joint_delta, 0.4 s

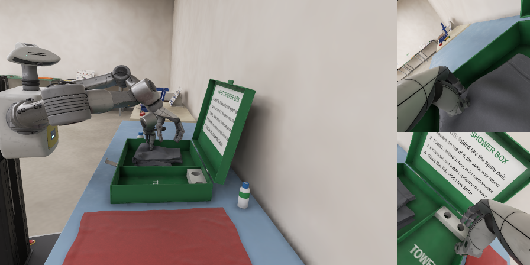R joints 89 84 -76 127 72 -70 69, 619 -293 252, 0 0 -100, 100 -1 0, 49, tips 13 18 134, 25 83 136, 7 83 135, -11 84 132. L joints 111 30 -125 84 -81 79 -36, 620 143 51, 1 4 -100, -20 -98 -4, 4, tips 17 -42 133, 20 -63 135, 6 -62 135, -12 -56 130. Torso joints 625. Base. Camera 379 -1253 557, 35 90 -26, 94 -34 8

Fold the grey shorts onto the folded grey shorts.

R500500500500500500500501t500500500i500500500m500500500r500500500 L500500501499501500500505t499506501i504498500m501496501r500491502 B500500500
